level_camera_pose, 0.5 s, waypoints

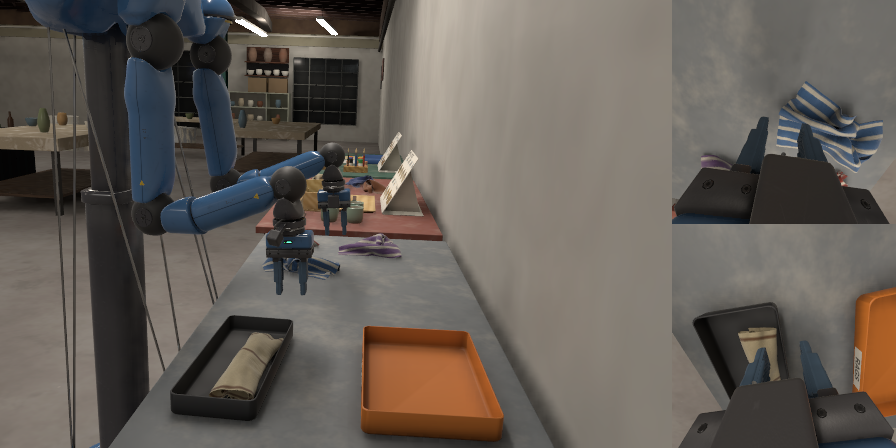R -81 411 1174, 5 100 -1, 100 -5 -8, 40. L 14 401 1671, 8 100 0, -100 8 5, 39. Base. Camera 1342, 1 22 98, 100 -4 0
R480603544505600499600495492040 L503600668508600500400508505039 B500500500

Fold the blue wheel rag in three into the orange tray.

R487605593505600499597495478037 L503603680507600500400507504036
